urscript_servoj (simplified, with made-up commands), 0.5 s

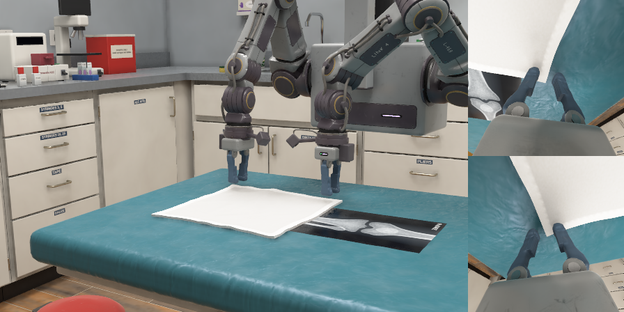R joints 151 -11 -3 134 -11 -14 -88, 304 -204 30, 5 0 -100, 100 7 5, 22. L joints 130 0 57 120 45 -18 -59, 285 31 30, 5 0 -100, -100 -8 -5, 22. Torso joints 303. Base. Camera 1389 653 344, -77 -61 -19, -62 78 -2
right: servoj([2.6441, -0.1879, -0.0500, 2.3445, -0.1944, -0.2423, -1.5383])
right: rq_move(176)
left: servoj([2.2718, 0.0040, 1.0025, 2.1027, 0.7846, -0.3152, -1.0326])
left: rq_move(178)
set_torso([0.303])
set_base([0.000, 0.000, 0.0000])

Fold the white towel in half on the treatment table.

right: servoj([2.5889, -0.1901, -0.0356, 2.3234, -0.1888, -0.2123, -1.5120])
left: servoj([2.2418, -0.0158, 0.9811, 2.1038, 0.7735, -0.2657, -1.0342])
